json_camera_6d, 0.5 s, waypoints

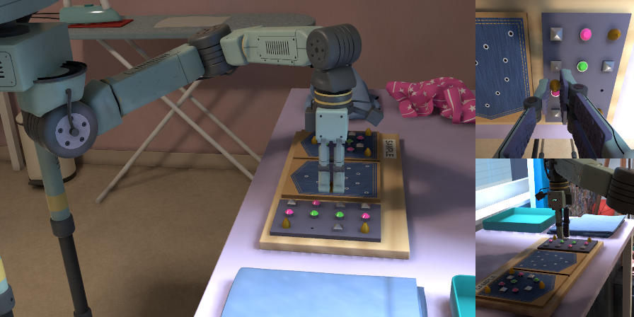R 171 40 1065, 5 91 40, -21 40 -89, 13. Camera 556, -6 -91 -40
{"arm": {"position": [0.171, 0.040, 1.065], "rotation": [0.976, 0.037, -0.213, -0.209, 0.402, -0.891], "gripper": 0.013}}

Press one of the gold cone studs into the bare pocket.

{"arm": {"position": [0.249, -0.017, 1.184], "rotation": [0.976, 0.033, -0.214, -0.209, 0.407, -0.889], "gripper": 0.000}}
